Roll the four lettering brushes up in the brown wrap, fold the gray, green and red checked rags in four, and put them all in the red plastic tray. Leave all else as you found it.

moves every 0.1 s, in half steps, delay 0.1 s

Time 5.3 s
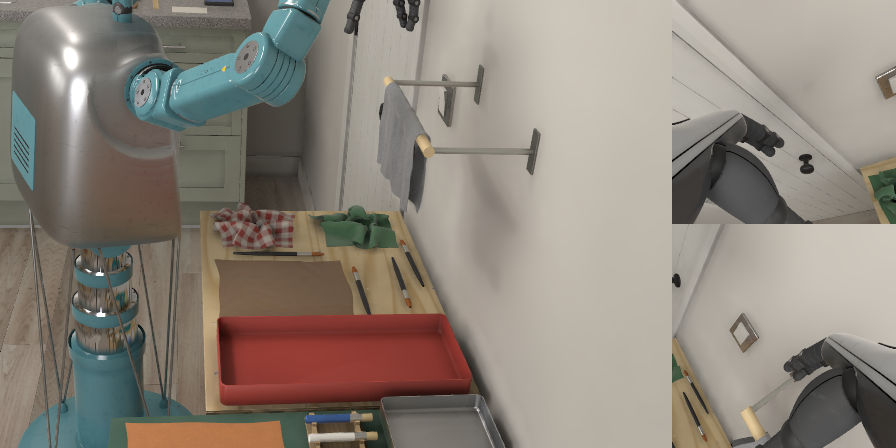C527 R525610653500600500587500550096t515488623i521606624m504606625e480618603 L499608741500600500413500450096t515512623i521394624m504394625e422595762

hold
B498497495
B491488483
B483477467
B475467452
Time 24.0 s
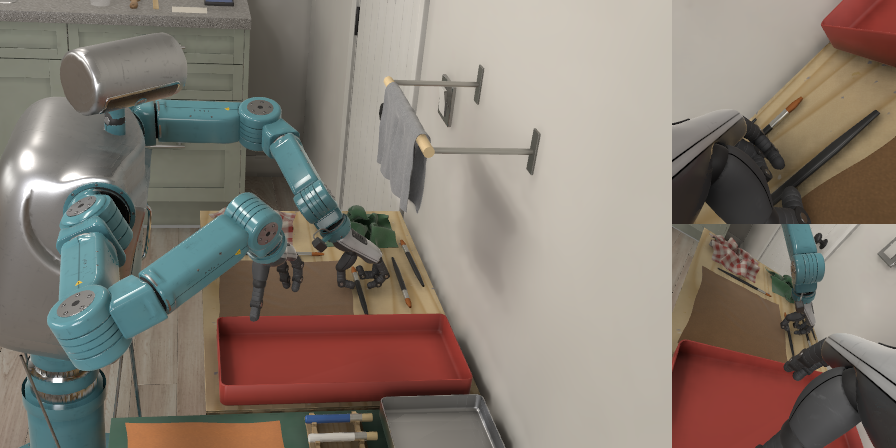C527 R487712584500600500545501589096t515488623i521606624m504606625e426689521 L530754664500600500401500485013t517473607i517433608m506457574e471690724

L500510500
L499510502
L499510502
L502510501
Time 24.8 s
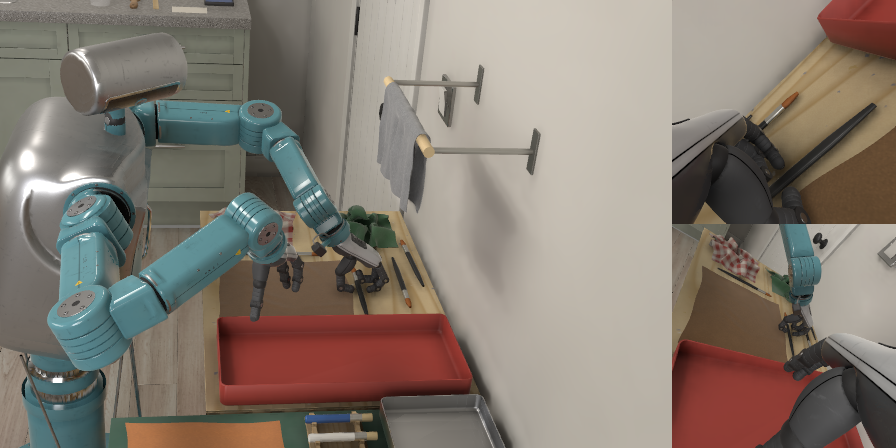C527 R487712584500600500545501589096t515488623i521606624m504606625e427689521 L530756664500600500401500485013t517473606i517433608m506457574e471691724

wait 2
Lt500497500i500503500
Lt500495500i500505500
hold
Li500505500
Li500505500
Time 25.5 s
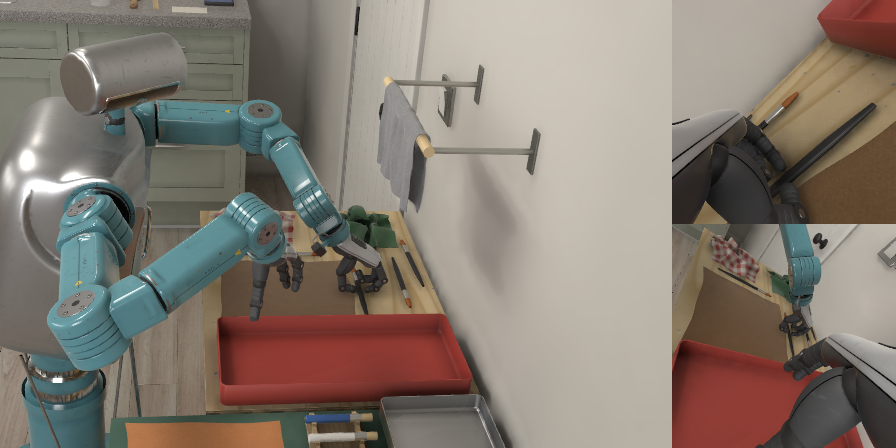C527 R487712584500600500545501589096t515488623i521606624m504606625e426689521 L530756664500600500401500485006t517469606i518438608m506457574e471691724

Lt500499500i500505500
Lt500498500i500505500
Lt500497500i500505500
Lt500496500i500505500
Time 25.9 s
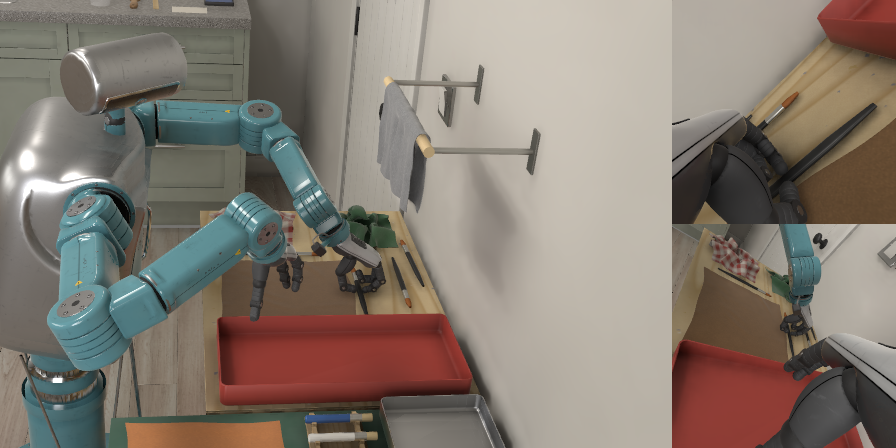C527 R487712584500600500545501589096t515488623i521606624m504606625e426689521 L530755664500600500401500485002t517467607i518443608m506457574e471691724

Lt500500499i500502499
Lt501497498i501504497m500500498
Lt501496498i501505497m500500497
L500502500i501504498m500500497
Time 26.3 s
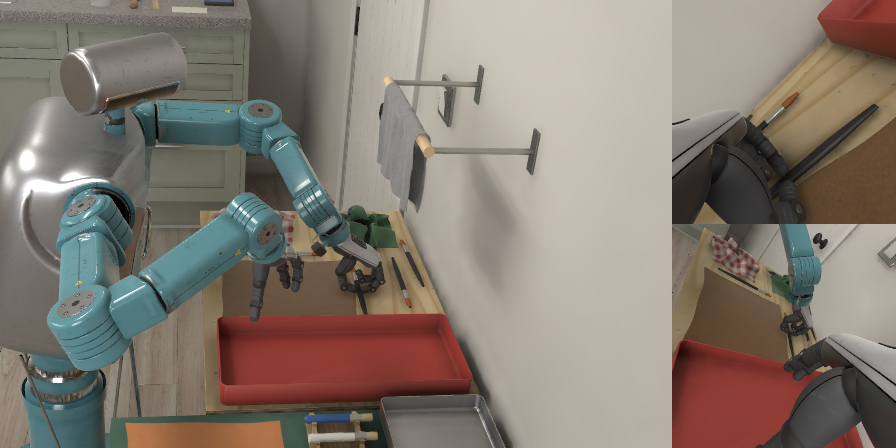C527 R487712584500600500545501589096t515488623i521606624m504606625e427689521 L530756664500600500401500485001t518466606i519444608m507457573e471691724

Lm500500497
Lm500500497
Lm500500497
L500504500m500500497
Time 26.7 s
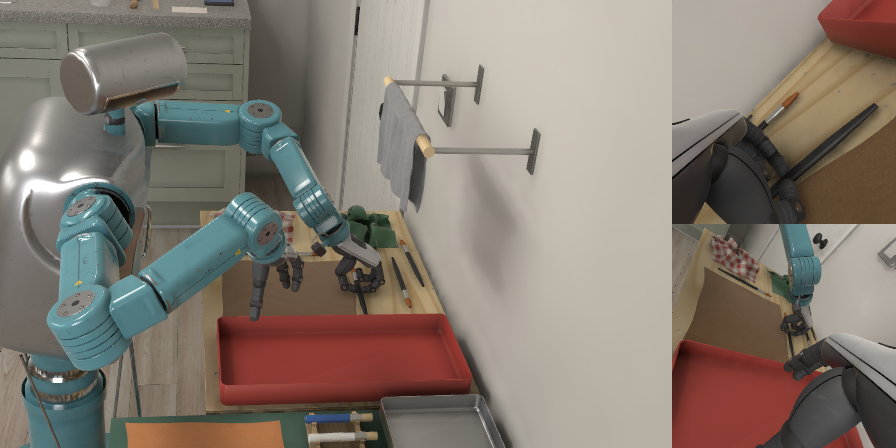C527 R487711584500600500545501589096t515488623i521606624m504606625e426688521 L530756664500600500401500485000t518466606i519444608m507456569e471691724

hold
L502502501m500500497
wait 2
L500502500m500499498
hold
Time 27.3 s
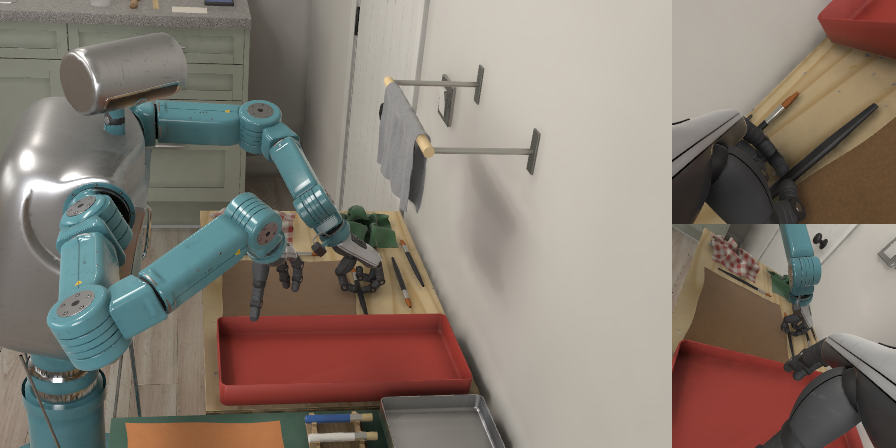C527 R487711584500600500545501589096t515488623i521606624m504606625e426689521 L530756664500600500401500485000t518466606i519444608m507456565e471691724

hold
hold
hold
L500496500
L500490500
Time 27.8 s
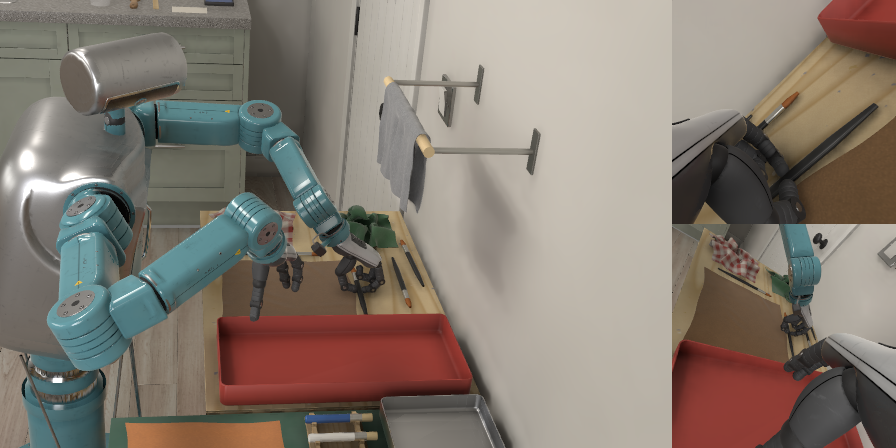C527 R487712584500600500545501589096t515488623i521606624m504606625e427689521 L530755664500600500401500485001t518466606i519444608m507455564e471691724

L502482501
L500476500
L500476500
L501480498
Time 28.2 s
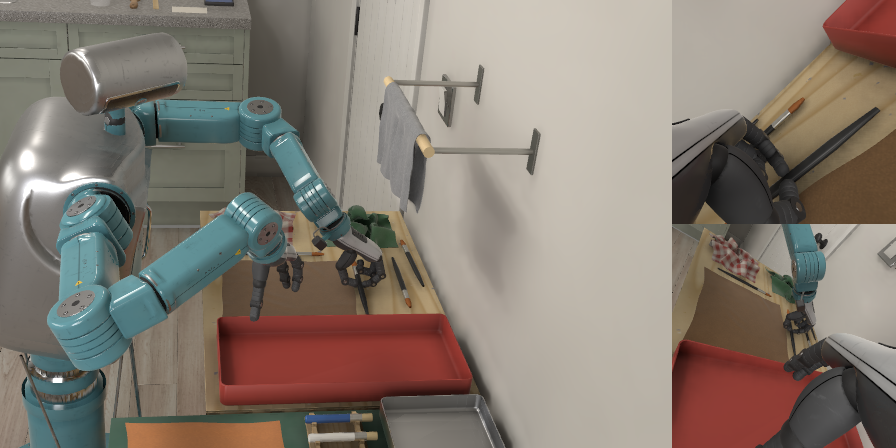C527 R487711584500600500545501589096t515488623i521606624m504606625e426689521 L530751664500600500401500485001t518466606i519444608m507455564e471689725

L501488498
hold
L500498500
hold
L497500501
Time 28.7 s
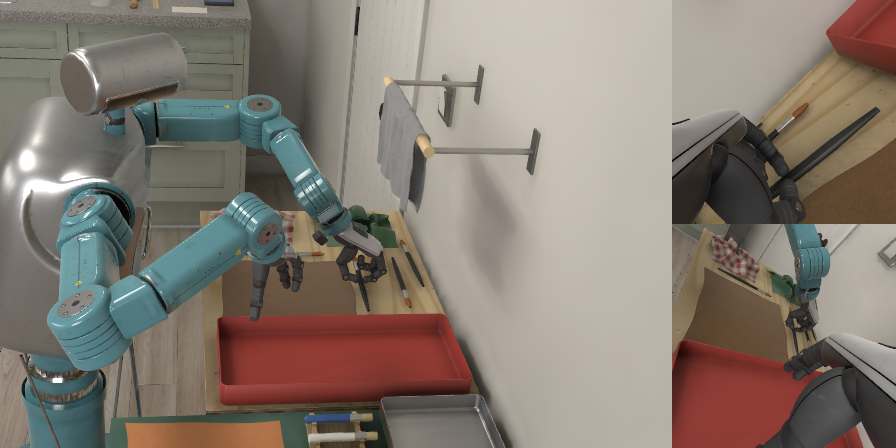C527 R487712584500600500545501589096t515488623i521606624m504606625e427689521 L530749664500600500401500485001t518466606i519444608m507455564e471688725

L491498499
L485496497
L476492496
L467490495
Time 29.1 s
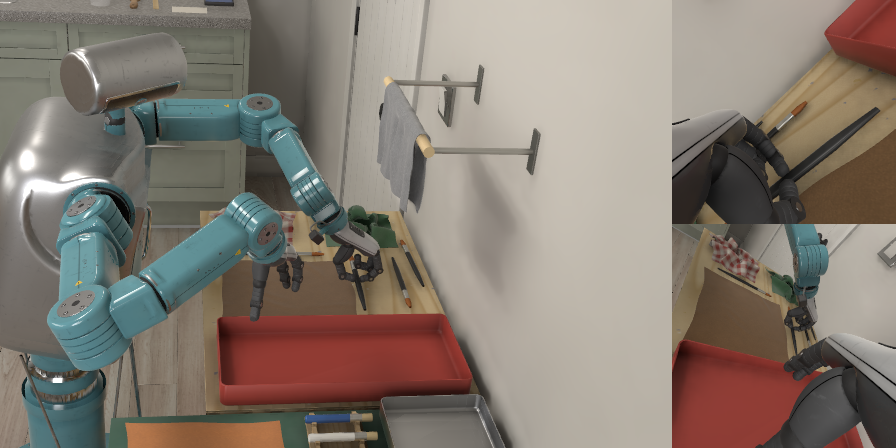C527 R487712584500600500545501589096t515488623i521606624m504606625e426689521 L527748664500600500401500485001t518466606i519444608m507455564e471687726

L457490493502500501500e497484508
L448492491e498482506
L442494493
L441498491
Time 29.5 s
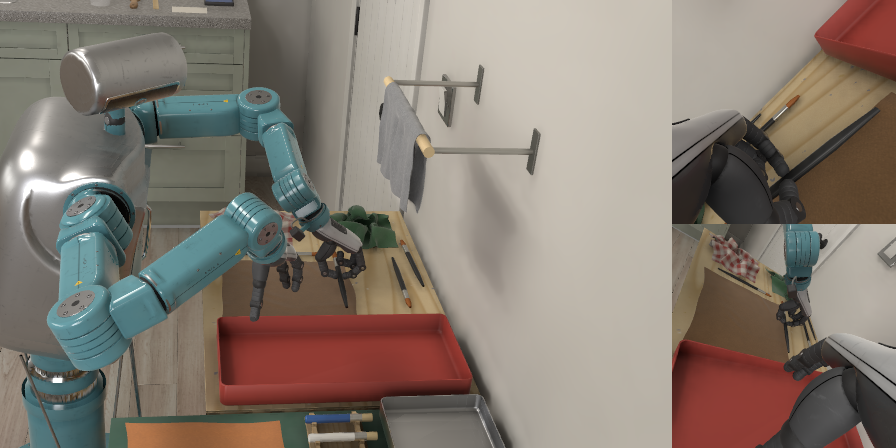C527 R487712584500600500545501589096t515488623i521606624m504606625e427689521 L516747662500600501401500485001t518466606i519444608m507455564e470684728

L440500489
L437500489
L439502490e499494497
L442504490e500494493
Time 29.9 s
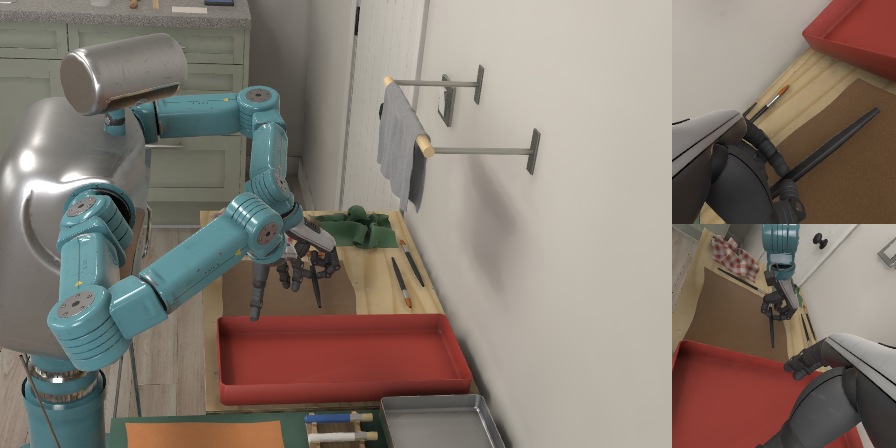C527 R487711584500600500545501589096t515488623i521606624m504606625e427689521 L503746660500600500401500485001t518466606i519444608m507455564e470684728

L448510491500498500500e502502489
L454518493e502510489
L467526495
L476528496
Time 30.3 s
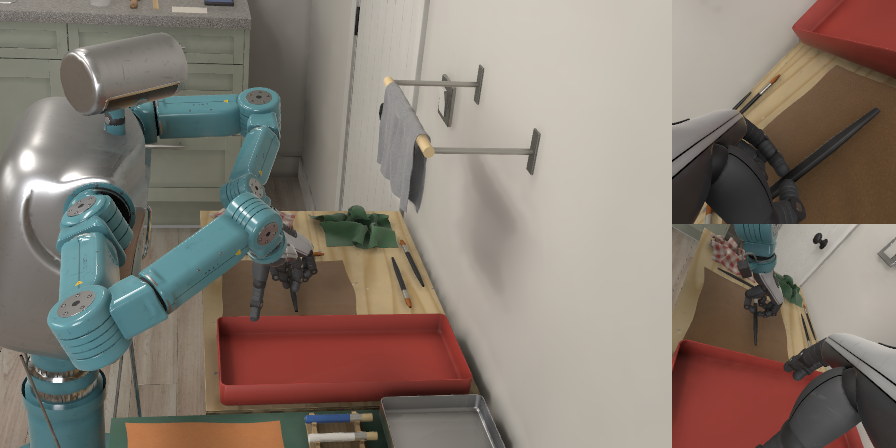C527 R487711584500600500545501589096t515488623i521606624m504606625e426688521 L493750658501600500401501484001t518466606i519444608m507455564e471685726

L485524497
L491518499
L496510499
hold
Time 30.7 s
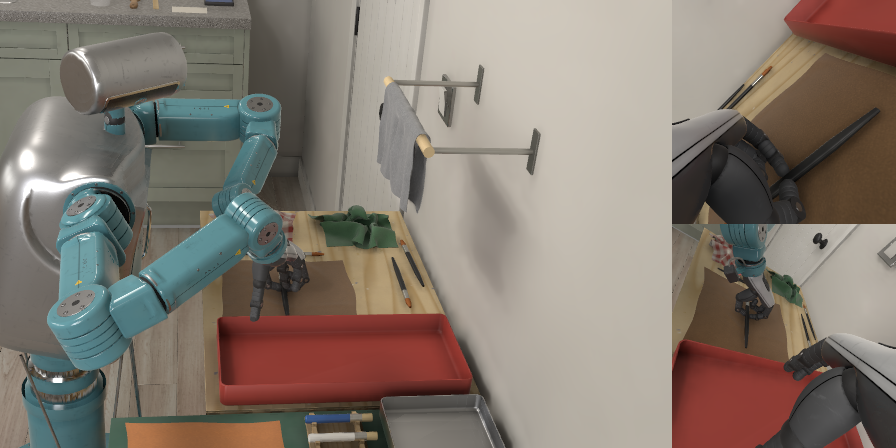C527 R487712584500600500545501589096t515488623i521606624m504606625e426688521 L491754658500600500401500485001t518466606i519444608m507455564e471688725

hold
Lt500497499
Lt500499500i500501500
Lt500501500i500499500
Lt500502500i500498500
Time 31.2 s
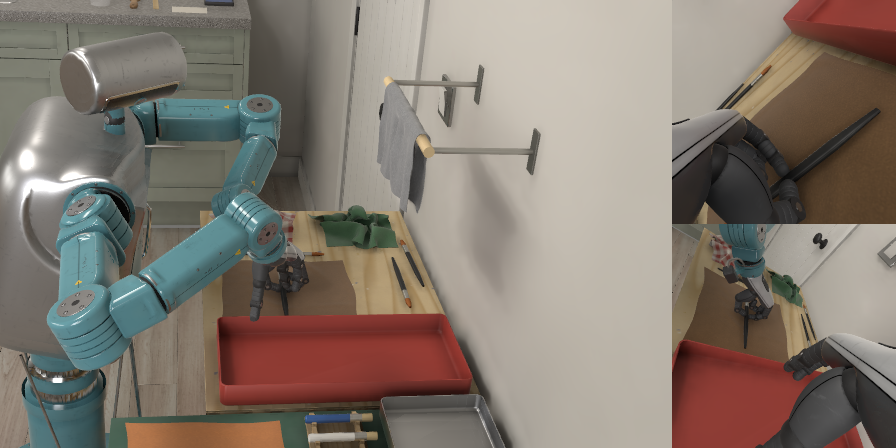C527 R487712584500600500545501589096t515488623i521606624m504606625e426688521 L491754658500600500401500485001t518466607i519444609m507455564e471688725

Lt500502500
Lt500503500i499496500m500500501
Lt500505501i499493500m500501505
Lt500503500m500500506
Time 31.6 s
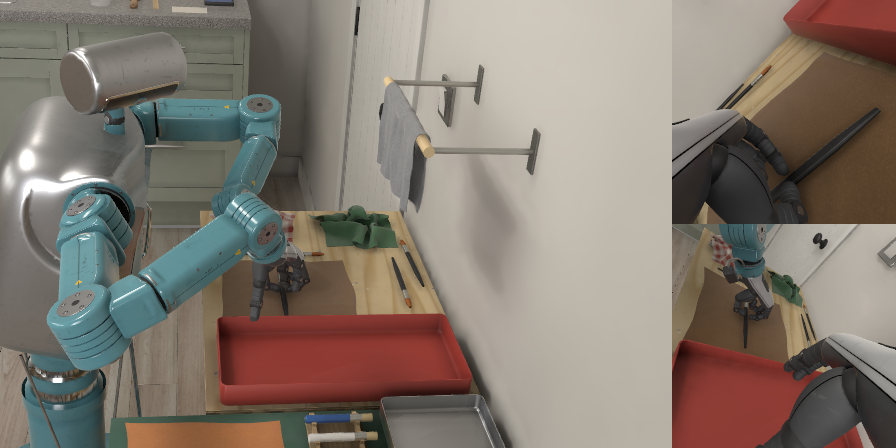C527 R487712584500600500545501589096t515488623i521606624m504606625e426688521 L491754658500600500401500485007t518469607i518440608m507456565e471688725

Lm500500506
Lm500500506
hold
hold
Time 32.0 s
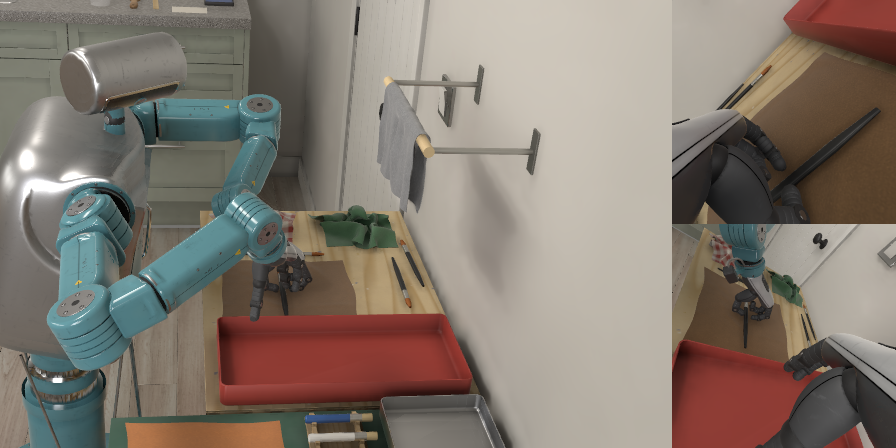C527 R487712584500600500545501589096t515488623i521606624m504606625e426688521 L491754658500600500401500484010t518471607i518436608m507456573e471688725

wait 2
L500492500t499502500i499497500
L499484502
L499478502500502500500t500502500
L500472500i500499499
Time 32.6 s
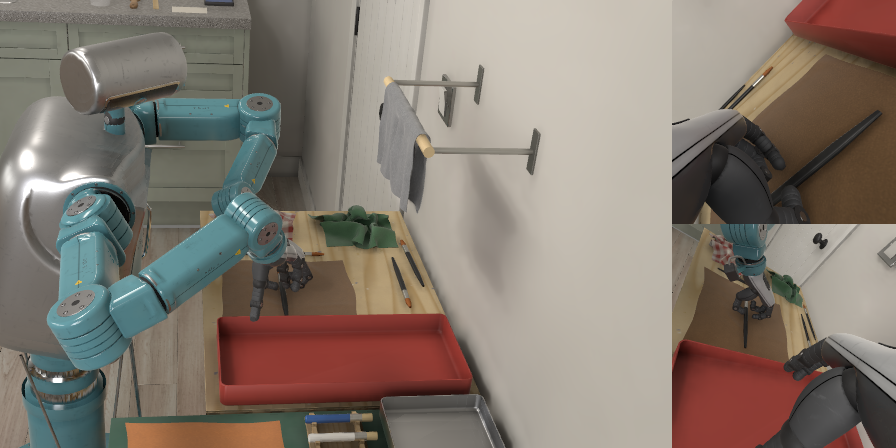C527 R487712584500600500545501589096t515488623i521606624m504606625e426688521 L490752658500600500401500485013t517473607i517433608m507456574e471687726

L501470503499504502500
L500472507499506502500
L499476512500510500500e495478518
L498482513500514500500
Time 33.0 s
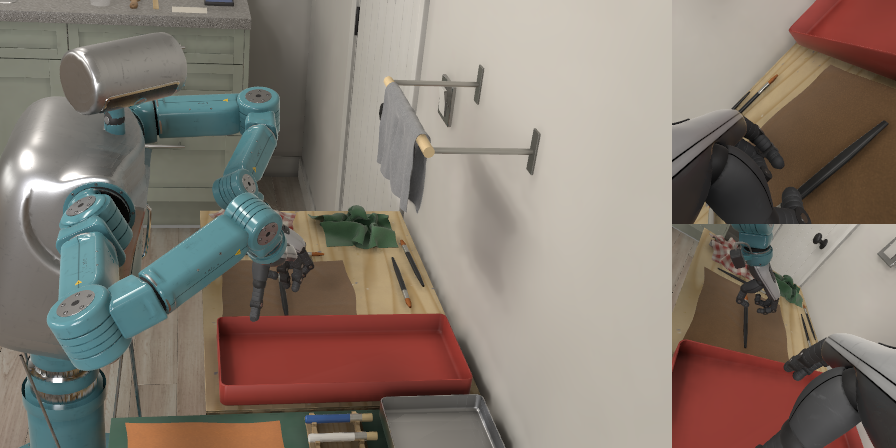C527 R487712584500600500545501589096t515488623i521606624m504606625e426688521 L491746659500600500401500488014t517473607i517433607m507456574e470683729

L498490518500520500500
L497496522500526500500
L497498527500528500500
L498498528500530500500
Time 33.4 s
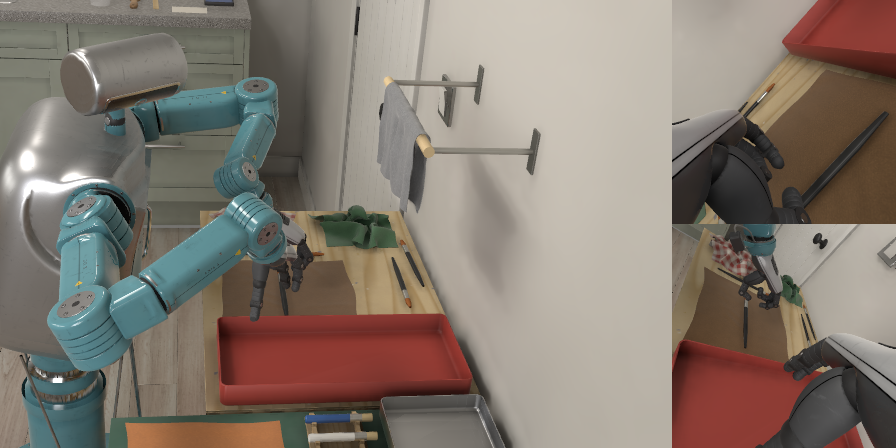C527 R487711584500600500545500589096t515488623i521606624m504606625e427689521 L490744663500600500400500505014t517473607i517433607m507456574e467681738

L498498528500532500500
L497498529500532500500
L499498531500532500500e472492553
L499498531500532500500
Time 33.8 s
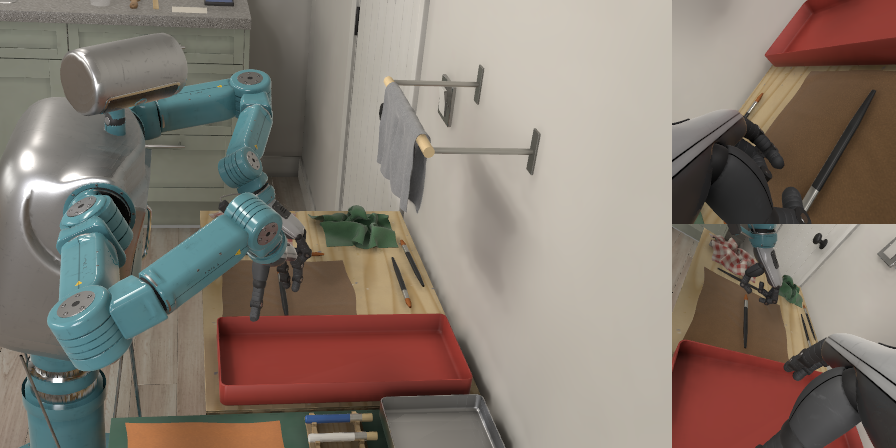C527 R487712584500600500545500589096t515488623i521606624m504606625e426689521 L489743670500600500404500528014t517473607i517433607m507456574e462681751

L497498529499532502500
L497500529499532502500
L497498529500532500500
L497498529500534500500
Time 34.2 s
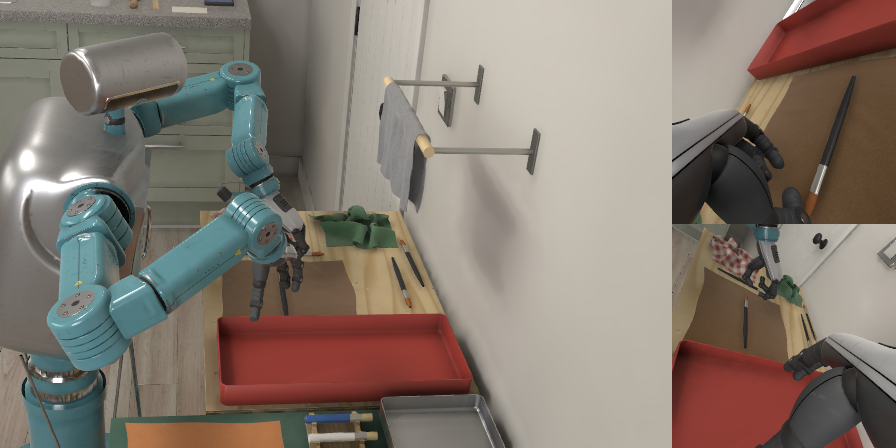C527 R487712584500600500545501589096t515488623i521606624m504606625e426689521 L489743676500600500414500551014t517473607i517433607m507456574e455680761

L497498529500534500500
L499498531502532501500
L497498529502532501500
L497498529499532502500e472490524
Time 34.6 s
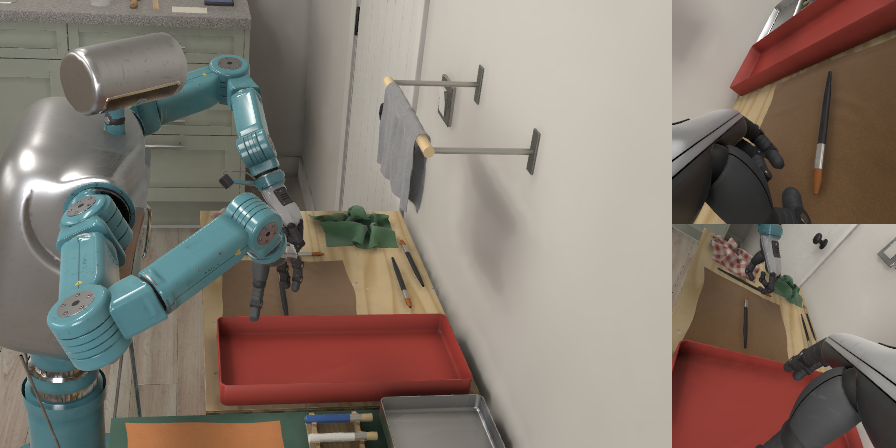C527 R487712584500600500545501589096t515488623i521606624m504606625e426689521 L488742683500600501429500570014t517473607i517433607m507456574e448680769

L496498531499532502500
L497498529500532500500
L497500529500532500500
L500498529500532500500
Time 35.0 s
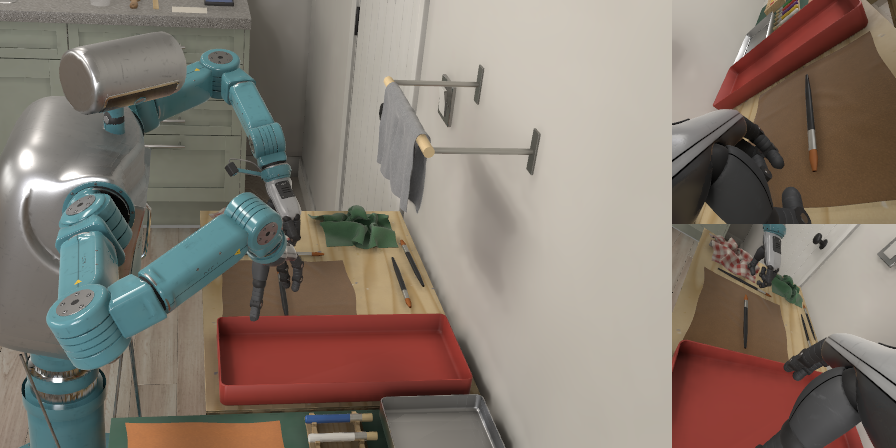C527 R487712584500600500545500589096t515488623i521606624m504606625e426688521 L487742689500600500448500585014t517473607i517433607m507456574e443680773

L499498526500530500500
L498500525500528500500
L497502522500526500500
L498506518500524500500
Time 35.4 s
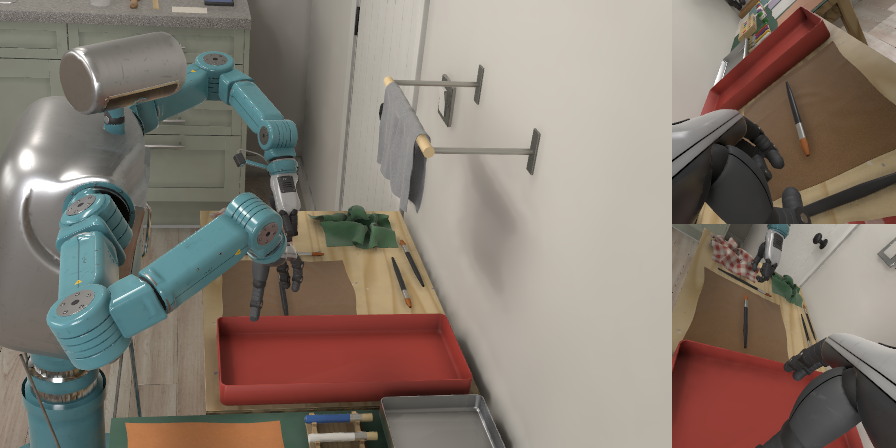C527 R487712584500600500545501589096t515488623i521606624m504606625e426688521 L487742695500600500468500595014t517473607i517433607m507456574e440683776

L499510512500520500500
L500516507500518500500
L499518504500516500500
L499520502502512501500
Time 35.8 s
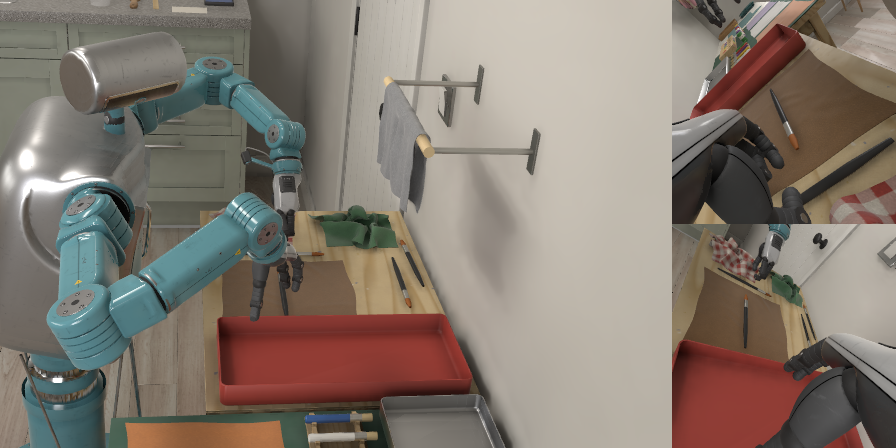C527 R487712584500600500545501589096t515488623i521606624m504606625e426688521 L487744697500600499482501598014t517473607i517433607m507456574e441686776

L500518500503510499500
L500514500500508500500
hold
hold
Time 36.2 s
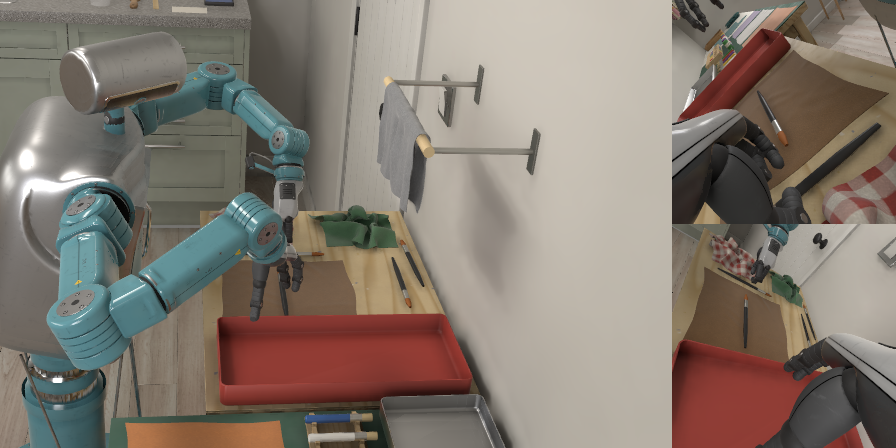C527 R487712584500600500545501589096t515488623i521606624m504606625e426688521 L487748697499600500489500599014t517473607i517433607m507456574e442688775

hold
L501502498t500499500i500501500
L503504499t500496499i500503499m500500498
L503506499t500499500i500501500m499500500
L503508499t500497499i500502499m500500499
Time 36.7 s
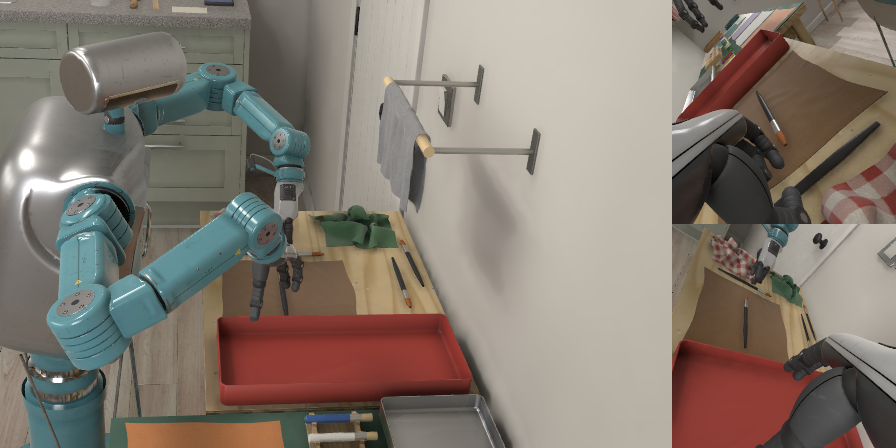C527 R487712584500600500545501589096t515488623i521606624m504606625e426688521 L487748697499600500489500599011t517472606i517434607m507456573e442688775

L503510499499500497500t500501500i500500501m500500502e504498498
L503512499t500499500i500501500m500500501
L503510499t500501501i500500501
L503510499
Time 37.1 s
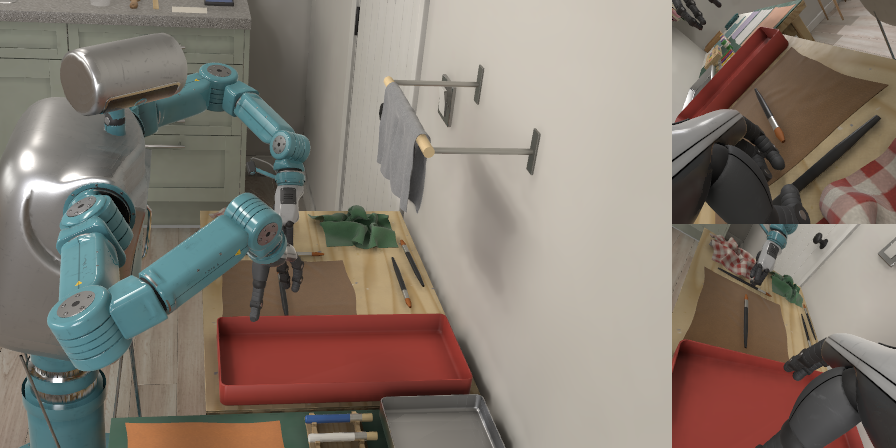C527 R487712584500600500545501589096t515488623i521606624m504606625e427689521 L488751697501600499489501599010t517471606i518435607m506456574e443688774

L503512499t500501500
L502512501
L502512501
L500512500
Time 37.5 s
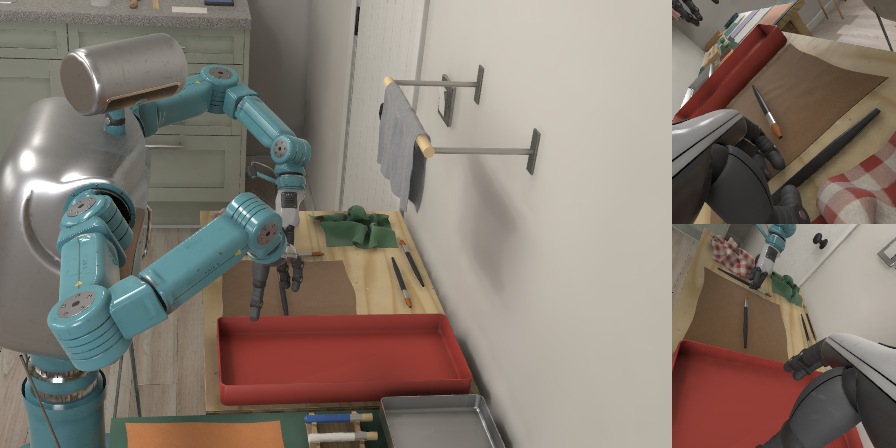C527 R487712584500600500545501589096t515488623i521606624m504606625e427689521 L488753697501600499489501599011t517471606i518435608m506456574e443690774

L500512500
L500512500
L500512500
L500508500
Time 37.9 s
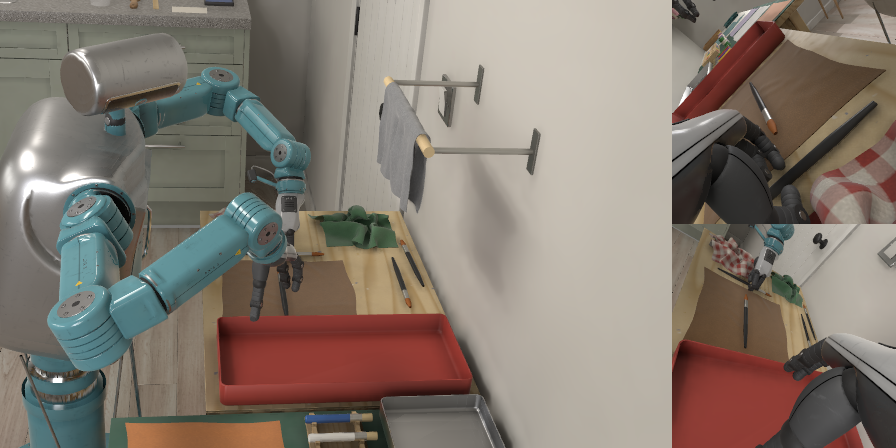C527 R487712584500600500545501589096t515488623i521606624m504606625e427689521 L488756697501600499489501599011t517471606i518435608m506456574e443691774

L500506500
L500500500
L500500500500500500500
Li500499501
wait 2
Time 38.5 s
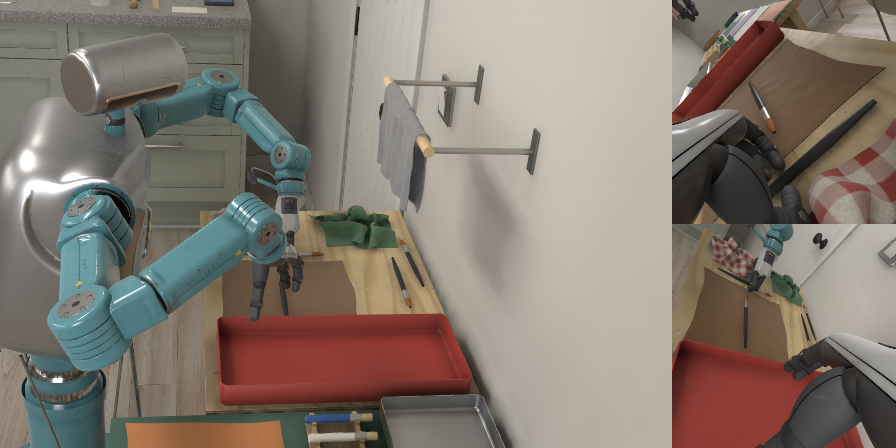C527 R487712584500600500545501589096t515488623i521606624m504606625e427689521 L488756697501600499489501599011t517472606i518435608m506456574e443691774

hold
Lt500497500i500503500
Lt500495500i500505500
hold
Li500505500
Lt500498500i500505500
hold
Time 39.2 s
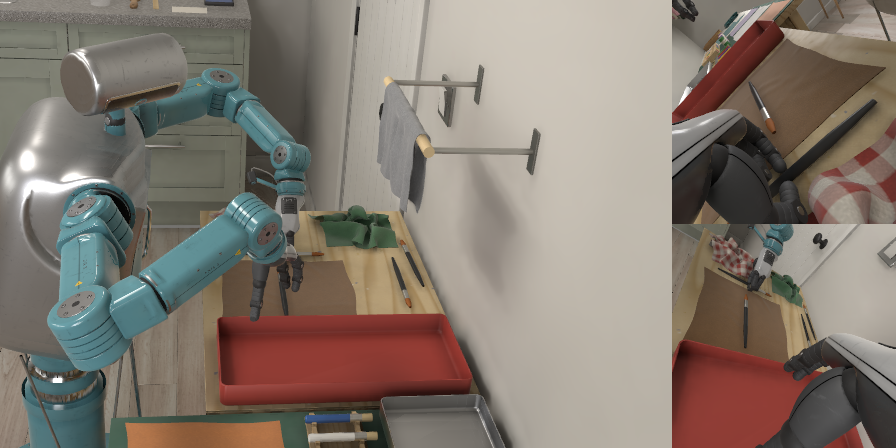C527 R487712584500600500545501589096t515488623i521606624m504606625e427689521 L488756697501600499489501599003t517467606i518440607m506456574e443691774

Lt500498500i500505500
L499502502t500501500i500501500
Lt500499499i500502499m500500499
Lt501498498m500500497
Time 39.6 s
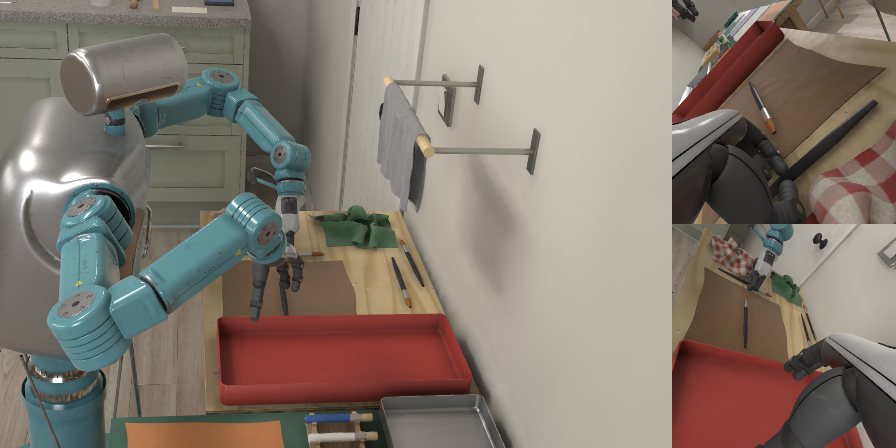C527 R487712584500600500545501589096t515488623i521606624m504606625e427689521 L488756697501600499489501599002t517467607i518443608m506456574e443691774

Lt501496498i501503498
L500502500m500500497
Li500504499m500500497
L500502500i500503499m500500497
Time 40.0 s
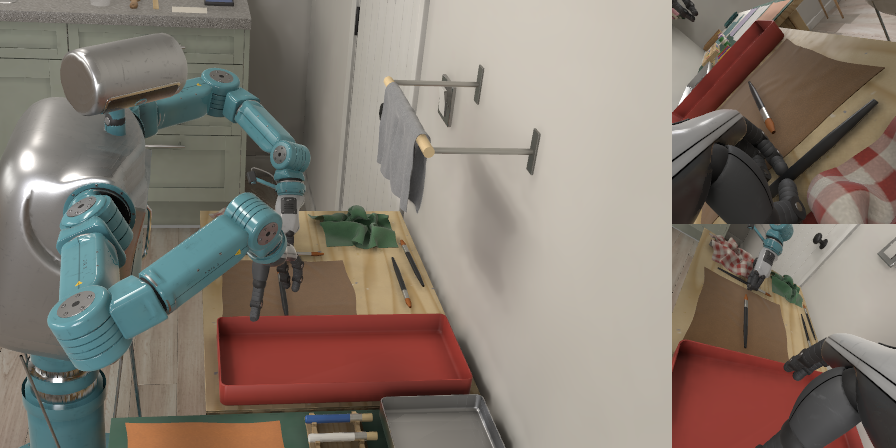C527 R487712584500600500545501589096t515488623i521606624m504606625e427689521 L488756697501600499489501599001t518465605i519443607m506456571e443691774

Lm500500497
Lm500500497
hold
Lm500500497
hold
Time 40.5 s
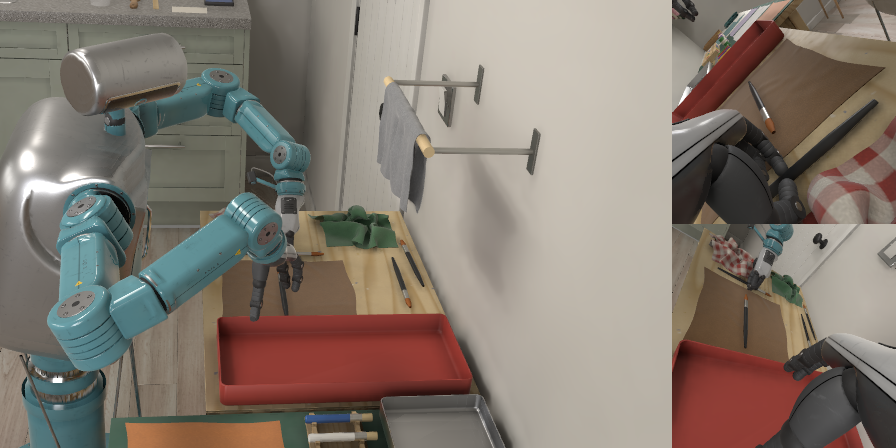C527 R487712584500600500545501589096t515488623i521606624m504606625e427689521 L488756697501600499489501599000t518465606i519444607m506456565e443691774

hold
L500498500
L500492500
L500484500
L500480500
